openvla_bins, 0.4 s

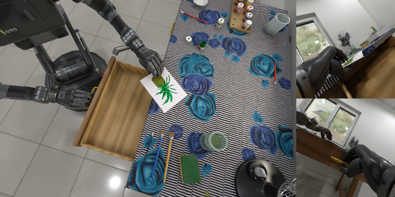R -281 -8 696, 82 17 54, 56 -11 -82, 24, tips 16 25 124, 19 65 124, 6 63 125, -12 63 121, -27 67 109. L 26 -109 667, 44 82 37, -39 -20 90, 25, tips 15 -27 125, 21 -68 125, 4 -67 125, -12 -67 122, -28 -70 109. Camera 1340, 7 -31 -95

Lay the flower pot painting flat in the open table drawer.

101 136 107 128 128 128 85 127 131 129 129 129 129 126 129 128 129 129 128 128 128 128 128 127 121 128 128 128 28 128 123 128 128 132 128 128 133 128 128 133 128 128 134 128
